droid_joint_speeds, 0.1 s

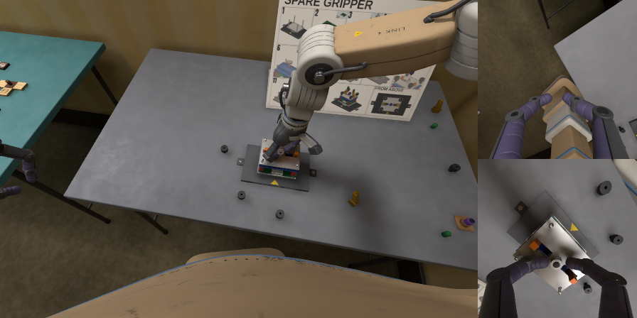R joints 92 14 -116 88 -62 1 45, 399 -148 86, 1 4 -100, -50 87 3, 23, tips 0 -20 130, 0 19 130. L joints 128 65 -128 124 -78 10 -78, 302 401 216, -1 0 -100, 72 -69 0, 16, tips 0 17 146, 0 -16 146. Torso joints 521. Base. Head -5 60. Camera 87 -4 623, 50 -4 -87, -8 -100 0

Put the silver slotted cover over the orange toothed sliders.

[0.11, 0.04, 0.07, 0.11, -0.09, 0.06, 0.06, 0.82, 0.000, 0.000, 0.000, 0.000, 0.000, 0.000, 0.00, 0.00, 0.00, 0.00, 0.00, 0.00, 0.00, 0.87, 0.000, 0.000, 0.000, 0.000, 0.000, 0.000, 0.000, 0.000, 0.000, 0.00, 0.00, 0.00]
